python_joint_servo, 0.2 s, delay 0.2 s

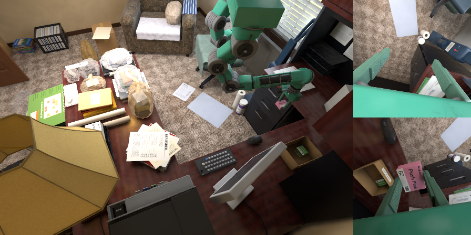R joints 5 -39 62 87 125 142 101, 362 -268 283, 0 0 -100, -31 95 0, 48. L joints 34 -38 47 97 49 -134 -46, 277 427 236, 0 0 -100, 87 49 0, 104. Torso joints 556. Base. Camera -294 -1052 1240, -2 56 -83, 100 4 1
right.servo_j([0.092, -0.679, 1.081, 1.512, 2.181, 2.473, 1.769])
right.gripper.move(0.048)
left.servo_j([0.602, -0.659, 0.813, 1.691, 0.862, -2.335, -0.800])
left.gripper.move(0.104)
torso.move(0.556)
base.move(0.000, 0.000, 0.000)

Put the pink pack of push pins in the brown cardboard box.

right.servo_j([0.265, -0.463, 0.934, 1.343, 2.316, 2.279, 1.704])
right.gripper.move(0.038)
left.servo_j([0.601, -0.658, 0.813, 1.690, 0.862, -2.336, -0.799])
